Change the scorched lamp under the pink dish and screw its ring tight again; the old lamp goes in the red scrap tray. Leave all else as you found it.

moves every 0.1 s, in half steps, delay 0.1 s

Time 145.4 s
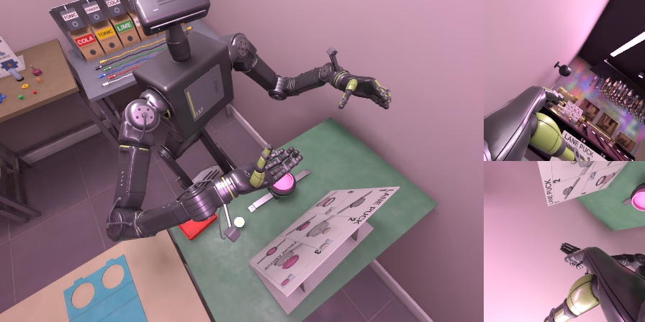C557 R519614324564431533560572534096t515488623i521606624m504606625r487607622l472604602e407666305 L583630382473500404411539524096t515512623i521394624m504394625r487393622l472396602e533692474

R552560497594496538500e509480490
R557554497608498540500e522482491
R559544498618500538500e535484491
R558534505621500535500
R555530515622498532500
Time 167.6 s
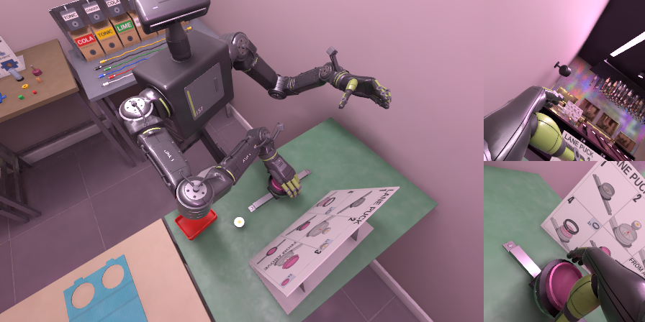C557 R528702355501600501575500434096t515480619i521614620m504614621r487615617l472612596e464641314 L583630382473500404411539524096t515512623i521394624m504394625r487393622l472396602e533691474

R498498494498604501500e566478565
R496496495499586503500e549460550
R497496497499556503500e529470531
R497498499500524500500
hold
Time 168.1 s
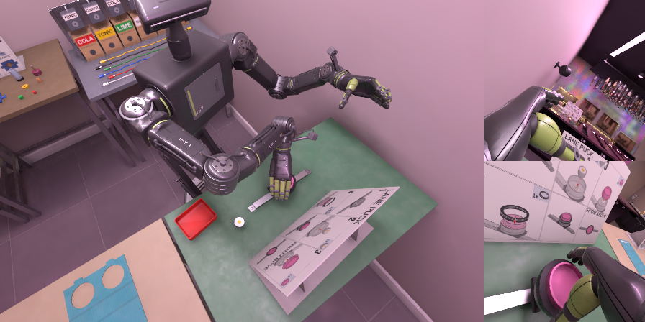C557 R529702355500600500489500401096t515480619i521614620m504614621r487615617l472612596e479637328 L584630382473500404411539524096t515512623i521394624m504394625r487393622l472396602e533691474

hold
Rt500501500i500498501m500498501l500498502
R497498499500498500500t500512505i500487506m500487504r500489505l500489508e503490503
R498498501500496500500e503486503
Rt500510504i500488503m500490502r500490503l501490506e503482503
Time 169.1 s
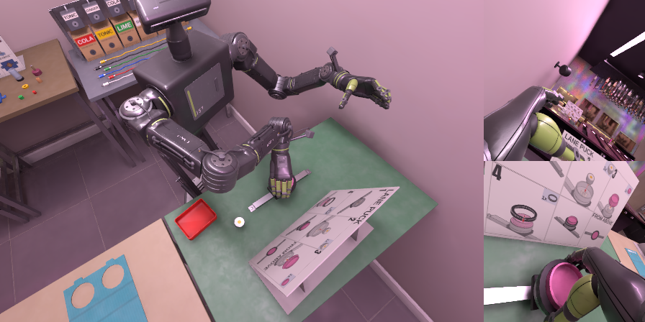C557 R528702355500600500511500401096t516490623i521603625m504603625r487600622l472599605e478631326 L584630382473500404411539524096t515512623i521394624m504394625r487393622l472396602e533691474

R493498503501386502500t500535502i499479504m501484500r500494501l500498501
R493500503501384502500e429474438
R490500502501384502500t499534502i499480504e424470444
R490502502503386501500t498533502i499481503m501485500r501496500e429468455
R489502500503396501500e443466469
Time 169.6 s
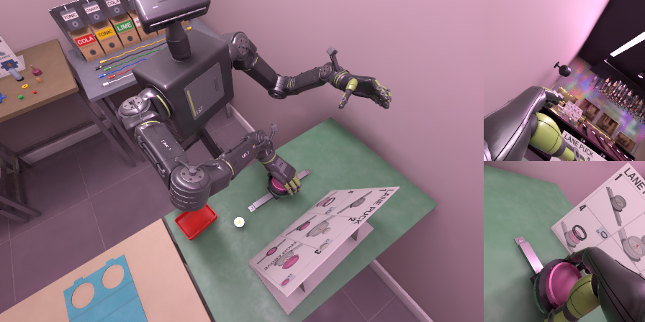C557 R528702356499600500592500460096t517491623i521603625m504603625r487599622l472598606e461623311 L583630382473500404411539524096t515512623i521394624m504394625r487393622l472396602e533691474

R487504499503406501500t498535502i499480504e468452489
R489502498503424501500
R492502497502452499500t498533502m501483501r501494501
R492502497500470500500i499478504
R492502497501476502500e524456529
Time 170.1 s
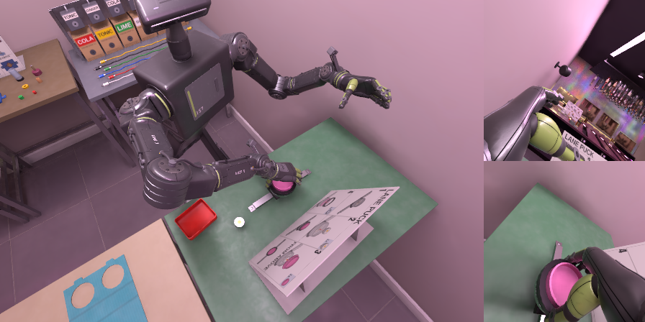C557 R527702356500600500593500536096t515491623i521604625m503603625r487599621l472597606e454610309 L584630382473500404411539524096t515512623i521394624m504394625r487393622l472396602e533691474

R493502494501478502500e523468525
R495502493498480501500e506498504
R494502496498478501500e488538479
R494502496500478500500
R494502496501478502500e474574465
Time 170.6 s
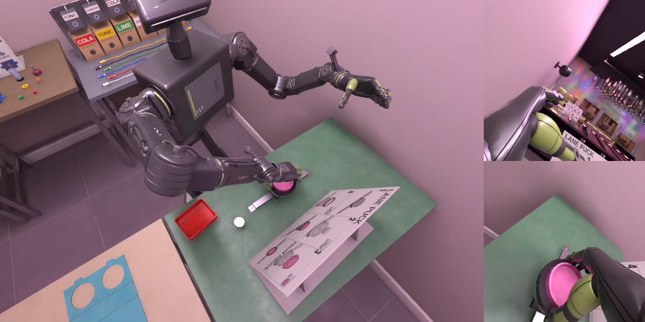C557 R527702356500600500583500556096t516491623i521603625m504603625r487599622l472597606e456607311 L584630383473500404411539524096t515512623i521394624m504394625r487393622l472396602e533691474

R495502498501476502500
R495502498501460502500e481590478
R495502498501440502500e488616485 Le502504499
R494502496501426502500e505612502
R493502494501412502500
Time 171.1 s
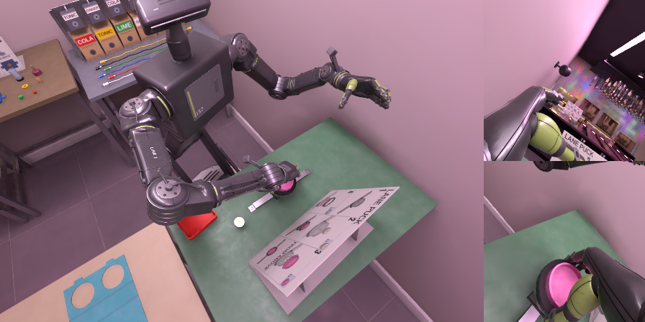C557 R526702355500600499559500581096t515490623i521602625m503602625r487599622l472597606e450629304 L583630382473500404411539524096t515512623i521394624m504394625r487393622l472396602e533692474

R495502493501396502500
R497502493499386503500
R499500492499384503500e595506573
R499500492499384503500e596488581
R502500493499384503500e583482586
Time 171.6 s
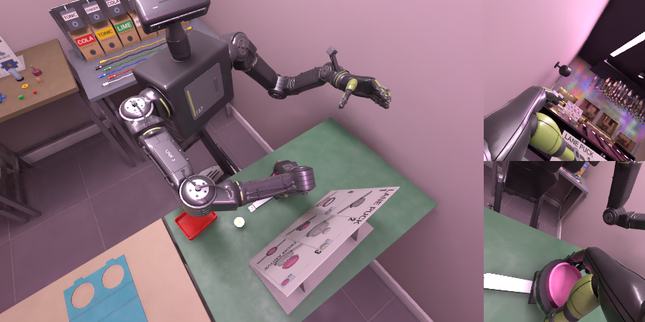C557 R526702354501600500467500594096t516491623i521603625m503603625r487599622l472597606e467640316 L583630382473500404411539524096t515512623i521394624m504394625r487393622l472396602e533691474

R502500495499398503500
R500500496498418501500
R499498498498450501500
R499498498498480501500
R497500499498496501500
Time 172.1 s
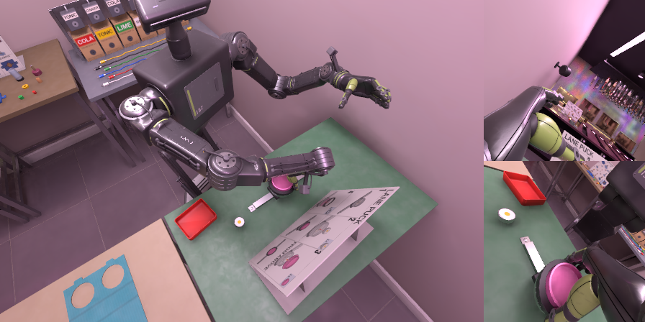C557 R526702353500600501408500540096t515490623i521602625m504602625r487599622l472597606e481638331 L584630382473500404411539524096t515512623i521394624m504394625r487393622l472396602e533691474

hold
Rt498530503i499482503m501486500
Rt499514502i500492502m500494500r500498500
Rt500499500i500501500m500501500r500501500
R499498498498502501500t501498500i500503499m500503500r500503500l500502499
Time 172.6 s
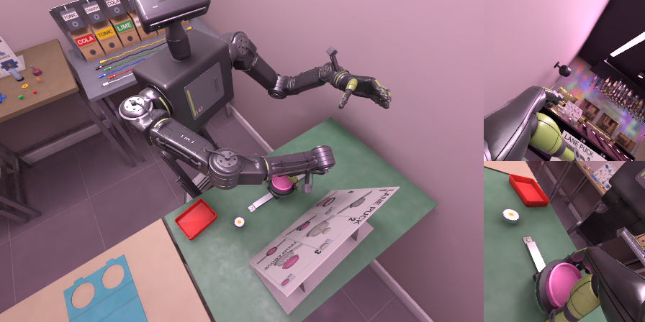C557 R526702353500600500407500538096t514490623i521603625m504603625r487599622l472597606e481638332 L583630382473500404411539524096t515512623i521394624m504394625r487393622l472396602e533691474

R499496498498504501500t501497500i500503499m500504500r500504500l500504498
R498488501494506502500t501495498i500506497m500505498r500508499l500506497
R500480500490510506500t500497499l500506496
R500478500488510507500t500499500i500502499m500501500
R498482501490508506500i500501499l500503498
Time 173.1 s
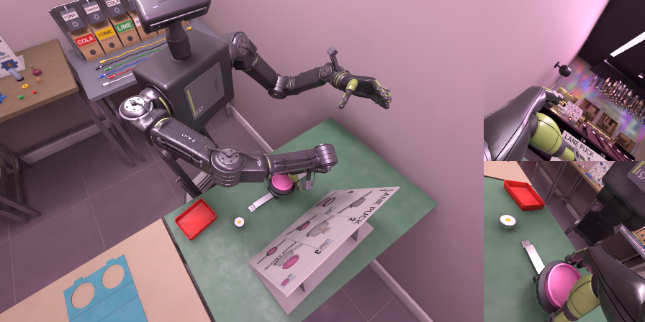C557 R527699353496600494410499543096t515484622i521607624m503609623r487608621l472603603e483637333 L584630382473500404411539524096t515512623i521394624m504394625r487393622l472396602e533691474

R496486500493506503500
Rt500501500i500502499m501499500
hold
hold
hold
hold
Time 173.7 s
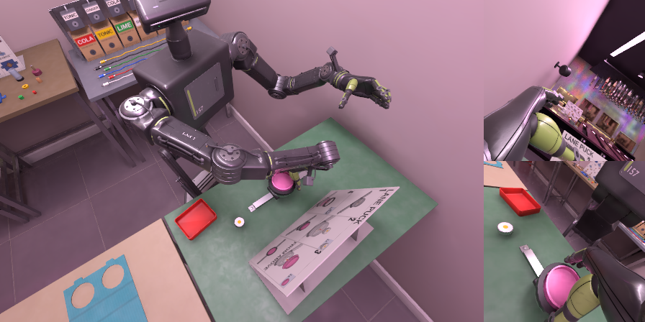C557 R527697353494599490411499546096t515486622i521603625m504608624r487609621l472604602e483635334 L584630382473500404411539524096t515512623i521394624m504394625r487393622l472396602e533691474

Li501500500r500513502l500503502
Li502500500m501500500r501546492l502524507
Li502500500m502500500r502560468l506556494
Lr502547450l507559464
Lr502518458l504534454
Lr501503478l501506469
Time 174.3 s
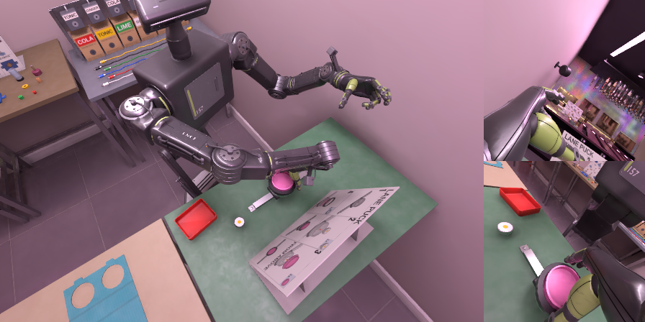C557 R527697353494599490411499546096t515486622i521603625m504608624r487609621l472605602e483635334 L584630382473500404411539524096t515512623i523395624m506394625r489457589l478454593e533691474

Ll500499488
Rt500501501i500499500m500498501r500497501l500499501 Lt500498501i500503501m500502500r500500497l501500495
Rt500512502i500489500m500488501r500488501l500490505 Lt500488501i500515501m500512500r500500498
Ri500490500l500491505 L496498500499500498500t500489501
R497498499500502500500t500516501i500492499m500488500r500488500l500495503 Lt500487500i501510499m500512500
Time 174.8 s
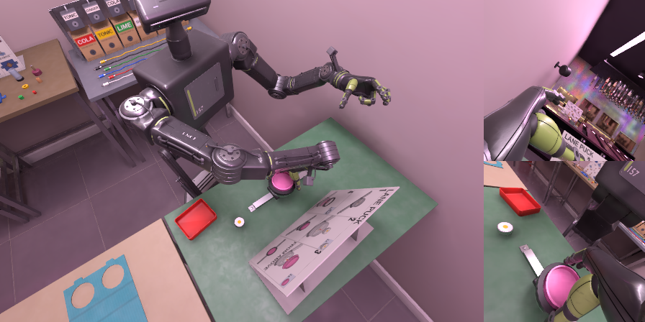C557 R527697353494599490411499546096t515489623i521598626m504604625r487604622l472601604e483635334 L584630382473500404411539524093t515508624i523401626m506398625r490460567l479461560e533691474

Rt500507500i500505499m499500500r500495500l500494503 L497496499499500498500t500488500i501510500m500512500
Ri500503500m499500500r500494500l500495502 L497496499t500488500i500505500m500512500
R496500501t500509501i500493501m500498500r500496500 L497498499499500498500t500494500i500506500m500505500
R496500501500498500500t500523499i500483500m500492500 Lt500499500i500501500
Rt502535496i499478499m500488500r500495500l500498501 L496498500501500497500t500491500i500506500m500504500r500500499l500499499
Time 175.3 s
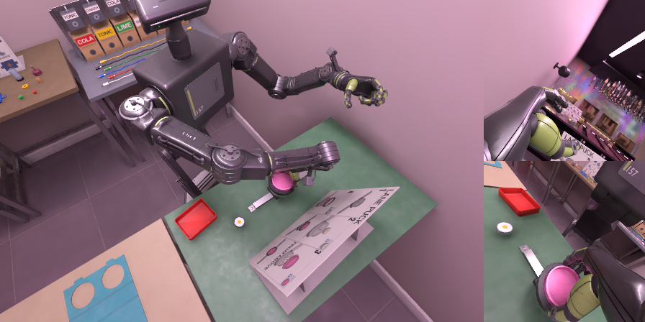C557 R527697353494599490412499547076t516504624i521593626m504596625r487591622l472591608e484635335 L584630382473500404412541524058t515489624i524416625m506417625r490460566l479461560e533691474

R496500500500496500500t501536495i499480499 Lt500499500i500501500m500501500r500499500l500499500
Rt501535495r501495500l501498501 L496498500499500498500m501501500
Rt501532496i499483500m501492500 L497498499499500496500t500503500i500499500r500500501
R497500499500498500500t500529497i499484500 Ll500501500
R497498499500496500500t500527497i499486500m501493500r500496500 L496496500499500498500
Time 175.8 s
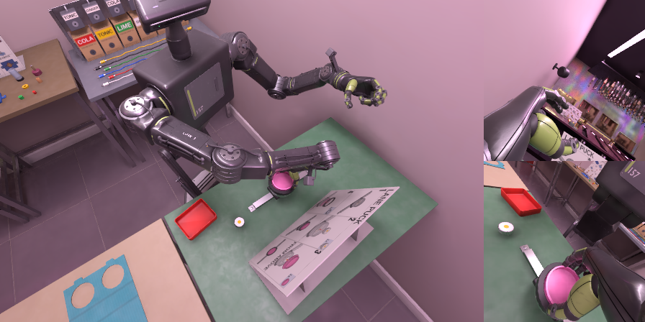C557 R527697353494599490411499545073t516505625i521591625m504594625r487590621l473589609e484635335 L584630382473500404413543524054t515488624i524419625m507418625r490459566l479460560e532691474

R496496500498494501500t499525498 L496496501499500498500
R496494500498494501500t499524498i499487500m500494500r500497500
R497492499500494500500t499523498 L497498499499500498500
R497492499500492500500t500523498
R496494500501492502500 L496498500499500498500
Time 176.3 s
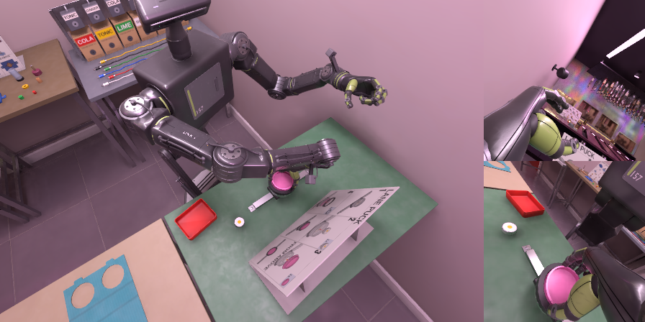C557 R527697353494599490409499540073t515505625i521591625m504594625r487590621l473589609e484635335 L584630382473500404413544524054t515488624i524419625m507418625r490460567l479461560e532691474

R496494501501492502500
R496494501500492500500t501522499i499488500 L496496500499500498500
R496492501500492500500 L496496500499500496500
R496492500503492501500
R497490499502492499500t501524498r501497500 L496498500501500497500
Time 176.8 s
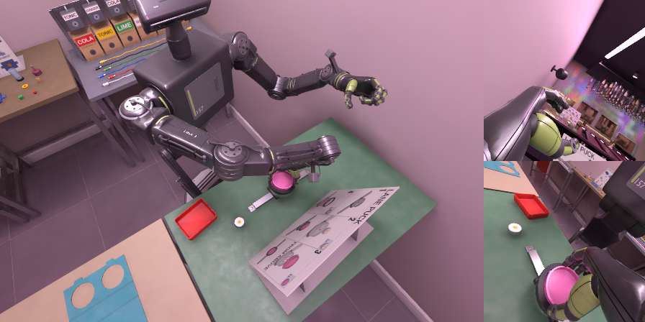C557 R527696353494599490406498533073t515504625i521591625m504594625r487590621l473589609e485634337 L584630382473499404414546523054t515488624i524419625m507418625r490460567l479461560e532691473

R497486499500494500500
R495478498
R492470497500502500500 L495498498501500497500
R482470488499510498500 L488506496503500492500
R470476477497518497500 L478514493508500488500
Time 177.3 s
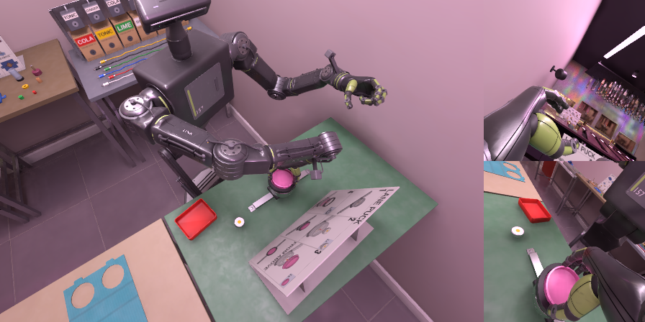C557 R527691352494599490405497530073t515504625i521591625m504594625r487590621l473589609e484632336 L583630382473501404415547524054t515488624i524419625m507418625r490460567l479461560e532691473

R456484464495526493500e457470439 L469520491514500480500e498502505
R444490455495532493500e443460430 L463526487518500474500
R436492452495536493500e436472428 L458530486519500471500
R436494452495538493500e426484430 L458532486520502469500
R438496451496538491500e421492434 L456532485520504469500
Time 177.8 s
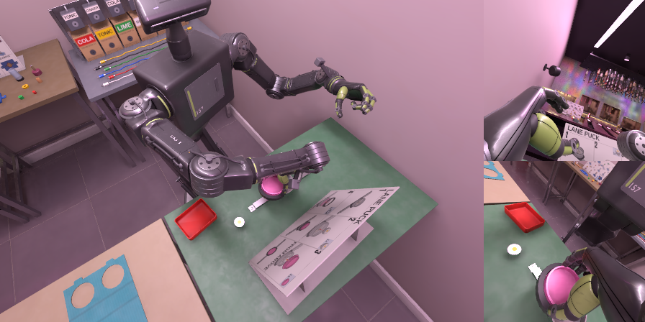C557 R515688342496599487415504552073t515504625i521591625m504594625r487590621l473589609e471625319 L576638379476518405426559530054t515488624i524419625m507418625r490460567l479461560e530693477

R440496450496536491500e417490442 L457534484521504470500
R440494450497536493500e418492450 L457534484523506470500
R441494452497536493500e414494456 L456532485523508470500
R441494452496536491500e412496461 L456534485523508470500
R440496450496536491500e405504466 L456536485521508470500
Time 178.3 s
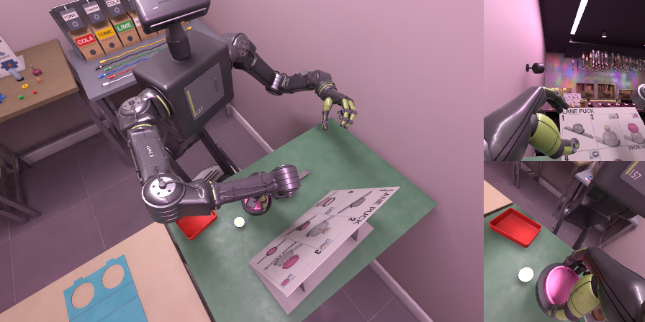C557 R499687329499599483439513578073t515504625i521591625m504594625r487590621l473589609e448622303 L565649375480543412446571546054t515488624i524419625m507418625r490460567l479461560e531691481

R441496452496534491500 L457534484521510472500
R441496452498534490500 L457534482523512472500
R443494452498534490500 L457532484523512472500
R441494454496534491500 L457534484522512474500
R441494454496536491500 L457534484522512474500
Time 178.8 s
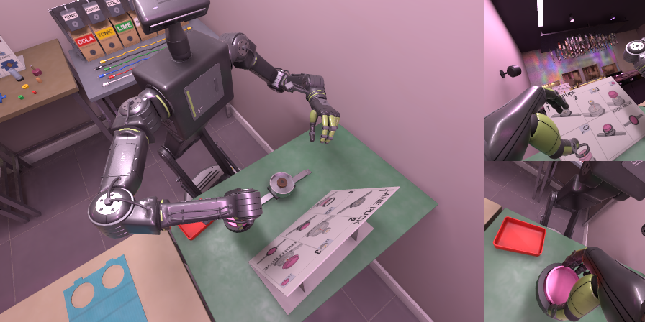C557 R485686317502598480466519592073t515504625i521591625m504594625r487590621l473589609e421623297 L555659372487563423469571563054t515488624i524419625m507418625r490460567l479461560e533688483

R441496454498536488500 L457534484525514475500
R441496454498534488500 L457534484525516475500
R443494453498534490500 L458536486525516475500
R443494453498534490500 L458536486525516477500
R442496456498534488500 L457534484526516479500
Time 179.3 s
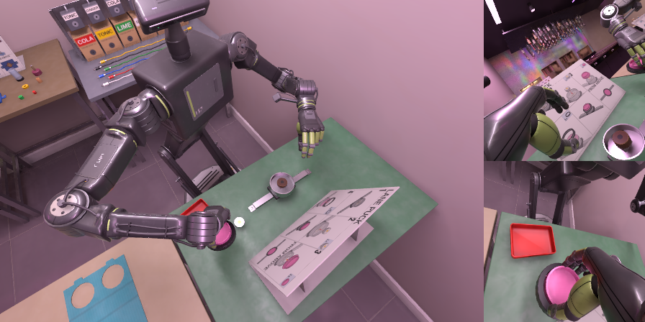C557 R468685302505597476504523597073t515504625i521591625m504594625r487590621l473589609e396626299 L543671367497582443497557582054t515488624i524419625m507418625r490460567l479461560e538685479

R442496456498534488500 L457534484524516480500
R443494453498534488500 L457536484524518480500
R446494455498532488500 L460534485525518482500
R450494459499530487500 L465532488524516484500
R463494471498524490500 L473524491519512488500
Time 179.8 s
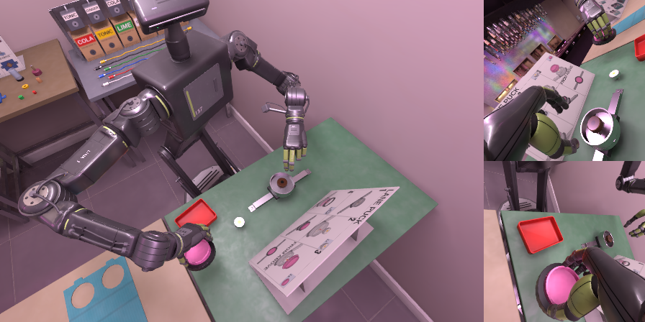C557 R452684289508596473537523590073t515504625i521591625m504594625r487590621l473589609e375629307 L532682363506593464520534592054t515488624i524419625m507418625r490460567l479461560e543683467

R474496482498516494500 L481516495512508493500
R486496492499508498500 L489508500507504495500
Rt502523498r500497500
hold
hold
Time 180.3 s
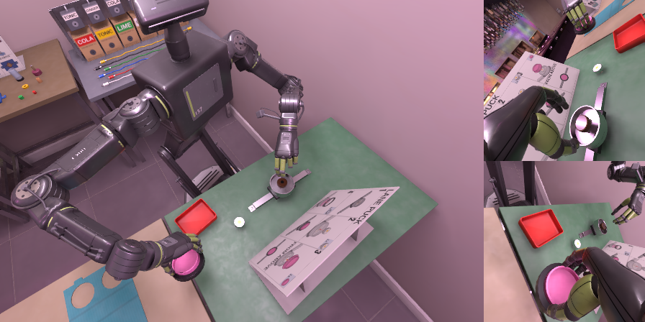C557 R446684284509595471549521584073t516504625i521591625m504594625r487590621l473589609e369630312 L528686362511596474528523593054t515488624i524419625m507418625r490460567l479461560e544682461

Rt500522499
R499498503
Rt500520499m501495500
R502498506t500522499 L500496504
hold
Rt500523498i499487500
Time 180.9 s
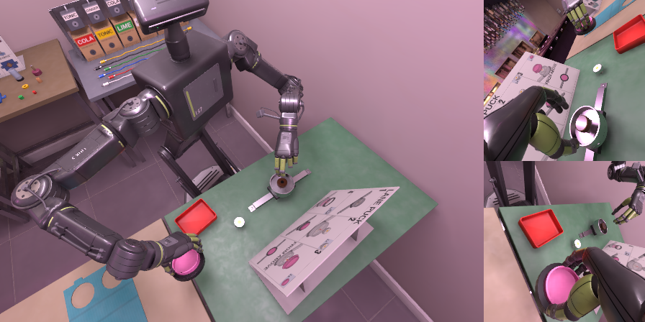C557 R446684284509595471549521584073t516504625i521591625m504594625r487590621l473589609e369630312 L528686362511596473528523593054t515488624i524419625m507418625r490460567l479461560e544682461

Rt500524498m500494500
Rr501497500
L498502501
Rm501494500 L497512493506500498500
L497528482514498497500
L497544471519498495500
L497552469519498493500
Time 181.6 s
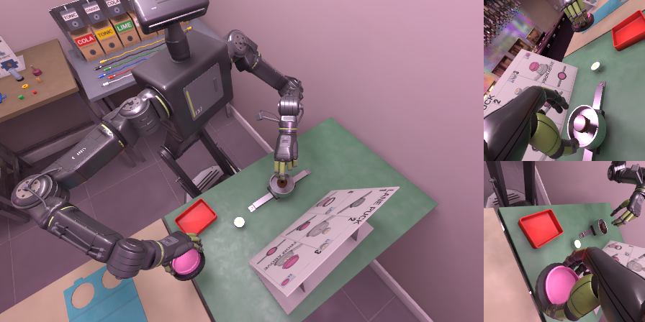C557 R446684284509595471549521584073t516504625i521591625m504594625r487590621l473589609e369630312 L527689360512597478527518595054t515488624i524419625m507418625r490460567l479461560e544682457

L499546481512498493500
L500534494505500496500
L499522503
L499512503
Rt499523498
